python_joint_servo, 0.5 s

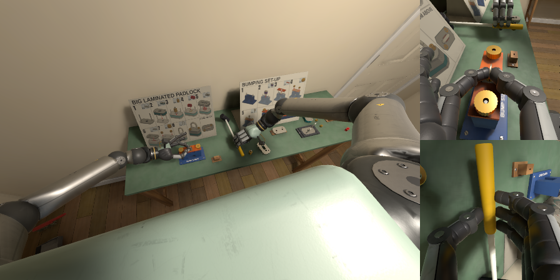R joints 66 61 -105 80 -40 37 20, 462 -291 898, -6 70 -71, -1 71 70, 12, tips 0 -16 145, 23 14 146, 0 13 147, -23 13 147. L joints 43 43 -81 89 -19 28 125, 482 -4 956, 7 -95 -31, -100 -6 -4, 0, tips 0 7 144, 23 -78 145, 0 -6 146, -23 -79 145. Torso joints 889. Base. Head -16 58. Camera 121 -21 1600, 50 -15 -85, -28 -96 0
right.servo_j([1.144, 1.061, -1.829, 1.395, -0.698, 0.653, 0.352])
right.gripper.move(0.012)
right.move_thumb(0.000, -0.016, 0.145)
right.move_index(0.023, 0.014, 0.146)
right.move_middle(0.000, 0.013, 0.147)
right.move_ring(-0.023, 0.013, 0.147)
left.servo_j([0.744, 0.756, -1.414, 1.558, -0.335, 0.483, 2.177])
left.gripper.move(0.000)
left.move_thumb(0.000, 0.007, 0.144)
left.move_index(0.023, -0.078, 0.145)
left.move_middle(0.000, -0.006, 0.146)
left.move_ring(-0.023, -0.079, 0.145)
torso.move(0.889)
base.move(0.000, 0.000, 0.000)
head.move(-0.286, 1.021)

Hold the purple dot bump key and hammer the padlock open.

right.servo_j([1.245, 1.014, -1.857, 1.642, -0.831, 0.120, 0.562])
right.gripper.move(0.000)
right.move_thumb(0.000, 0.006, 0.134)
right.move_index(0.023, 0.004, 0.142)
right.move_middle(0.000, -0.001, 0.140)
right.move_ring(-0.023, 0.002, 0.142)
left.servo_j([0.744, 0.758, -1.414, 1.560, -0.335, 0.483, 2.177])
left.move_thumb(0.000, -0.012, 0.133)
left.move_middle(0.000, 0.024, 0.127)
left.move_ring(-0.023, -0.078, 0.145)
head.move(-0.284, 1.019)
